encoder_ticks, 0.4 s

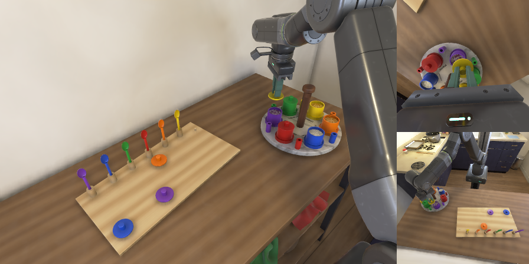R joints 22 55 52 0 73 94, 643 -309 142, 0 0 -100, 90 -44 0, 14. Torso joints 503. Base. Camera 99 313 631, 68 -36 -64, -52 -85 -7
2301,2677,2636,2048,2880,3116,14,503,0,0,2048

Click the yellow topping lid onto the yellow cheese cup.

2397,2697,2603,2045,2892,3020,0,503,0,0,2048
